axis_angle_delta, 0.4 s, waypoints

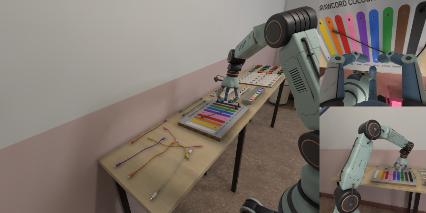R 401 -275 87, 7 19 -98, -57 -80 -20, 26, tips 0 -21 133, 19 11 133, -18 11 133. Base. Camera 53 584 495, 66 -62 -42, -72 -69 -9

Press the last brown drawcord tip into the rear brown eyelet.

position: 1.9 3.4 -0.1; rotation: 0.04 -0.30 0.95 45.1; gripper: 2.6; thumb: 0.0 0.0 0.0; index: 0.0 0.0 0.0; middle: -0.1 0.0 0.0
base: 0.0 0.0 0.0
